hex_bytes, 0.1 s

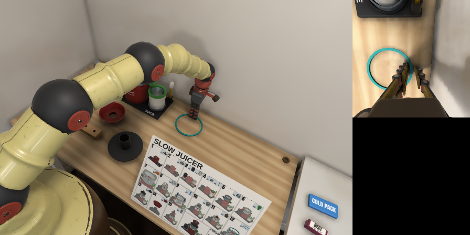R 177 884 743, -1 100 0, 48 0 88, 21. Base. Camera 904, 7 78 63, 100 -9 0

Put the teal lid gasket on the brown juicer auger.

800800800800800800FFF800800800
